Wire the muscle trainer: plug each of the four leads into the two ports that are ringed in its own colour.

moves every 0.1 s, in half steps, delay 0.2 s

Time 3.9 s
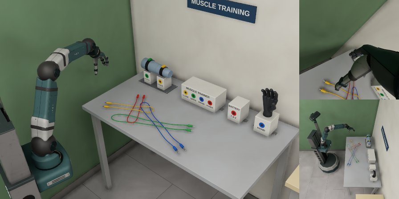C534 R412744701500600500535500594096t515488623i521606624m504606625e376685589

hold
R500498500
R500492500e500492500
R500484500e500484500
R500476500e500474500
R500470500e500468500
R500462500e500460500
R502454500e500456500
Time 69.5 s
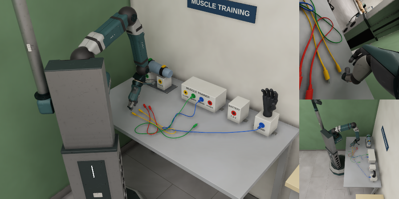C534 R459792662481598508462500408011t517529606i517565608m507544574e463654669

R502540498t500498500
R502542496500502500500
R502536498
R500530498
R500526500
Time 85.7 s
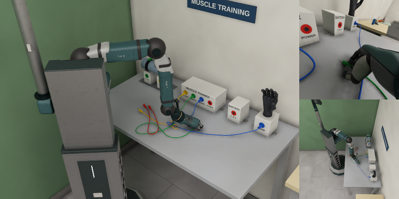C534 R547806628521588543590500457003t518533606i518557608m506543574e497674614

R498490500m500500497
R498474500t501509497i501492496m500500497
R500454500t501506499i501494498m500500497
R498442504500500500500t501503500i501497499m500500497
R480440524506500503500t501503499m500500497
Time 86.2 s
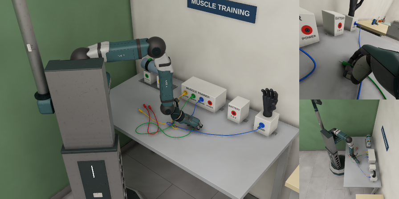C534 R546803628520588543590500457000t517535605i519556607m506543570e497669614

R460448546513502507500i501496498m500500497
R445468561517504510500m500500497
R438488572519506512500t501504498i500495497m500500497
R435498576519504514500i500496498m500501498
R435500576519504514500m500501498
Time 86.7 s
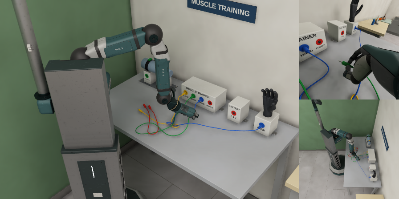C534 R538790638517585550589509455000t518535606i519557608m506543565e493657622

R435498576517504514500t501503499
R433498576517502514500m500501499
R433498578515502515500
R435500576516502517500
R435498578514502517500
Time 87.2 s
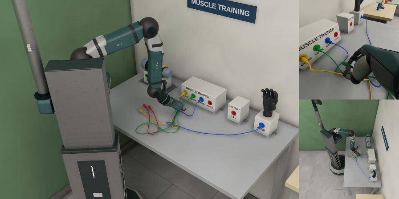C534 R521790658509577563585527455001t518535606i518557608m506545563e488655637

R433498578514502517500
R433498578512500517500
R433498578510500517500
R433498578510500517500
R433498576510502517500
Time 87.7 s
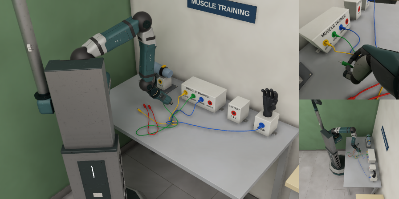C534 R504789678499570572579545458001t518535606i518557608m506545562e479653652

R433498576508502517500
R433498578506502518500
R433496578504502518500
R433496578504502518500
R433498576504502518500
